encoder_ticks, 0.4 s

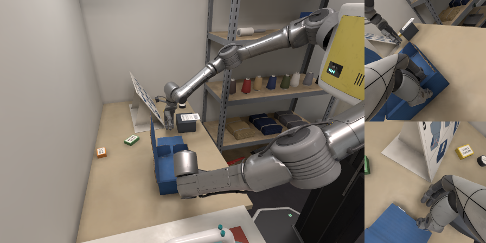R joints 53 44 -79 57 71 -59 111, 708 -404 61, -3 47 -88, 17 -87 -46, 37, tips 14 24 134, 25 77 135, 7 77 135, -11 78 132. L joints 60 22 -97 43 -39 38 83, 643 11 51, 7 0 -100, 6 100 0, 3, tips 17 -39 134, 24 -59 136, 6 -58 134, -11 -55 131. Torso joints 913. Base. Camera 691 599 700, -5 -86 -51, -100 6 0
2654,2551,1150,2696,2854,1374,3306,37,14,24,134,25,77,135,7,77,135,-11,78,132,2730,2299,944,2543,1604,2483,2993,3,17,-39,134,24,-59,136,6,-58,134,-11,-55,131,913,0,0,2048

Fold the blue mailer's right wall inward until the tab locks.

2648,2479,1166,2527,2906,1400,3190,37,15,24,134,25,77,136,6,78,136,-11,78,132,2692,2310,993,2540,1631,2493,2920,0,23,-78,112,20,-35,124,6,-49,130,-11,-50,128,913,0,0,2048
